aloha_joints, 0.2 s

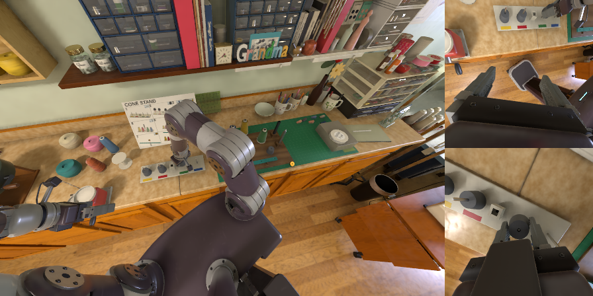R joints -10 28 49 85 -1 1 1, 471 -113 67, 28 5 -96, 18 -98 0, 43. L joints 25 12 6 127 37 45 83, 360 224 278, 13 -41 -90, -69 -69 22, 94. Torso joints 878. Base. Head -38 56. Camera -2 -43 827, 44 -35 -83, -62 -79 0
[0.439, 0.210, 0.102, 2.221, 0.651, 0.788, 1.447, 1.00, -0.181, 0.489, 0.851, 1.492, -0.018, 0.016, 0.015, 0.46, 0.878, 0.000, 0.000, 0.000, -0.667, 0.978]

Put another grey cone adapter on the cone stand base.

[0.439, 0.225, 0.081, 2.233, 0.653, 0.786, 1.443, 1.00, -0.178, 0.515, 0.952, 1.380, -0.020, -0.003, 0.015, 0.36, 0.879, 0.000, 0.000, 0.000, -0.667, 0.978]
